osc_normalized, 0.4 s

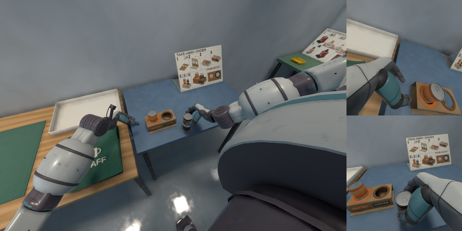R 453 -426 93, 38 44 -81, 75 -66 -1, 48, tips 21 25 153, 30 92 154, 6 93 154. L 642 -159 97, -24 -69 -68, -95 2 31, 25, tips 21 -26 153, 22 -90 155, 9 -54 93. Base. Head -38 50. Camera 120 -48 719, 50 -40 -77, -62 -79 0

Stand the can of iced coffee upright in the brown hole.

[0.013, 0.006, 0.063, 0.000, 0.000, 0.000, 0.45, 0.005, 0.007, -0.006, 0.000, 0.000, 0.000, 0.000, 0.000, 0.000, 0.000, 0.000, 0.000, 0.000, 0.000, 0.000, 0.57, 0.000, 0.000, 0.000, 0.000, 0.000, 0.000, 0.000, 0.000, 0.000, 0.000, 0.000, 0.000, 0.000, 0.000]
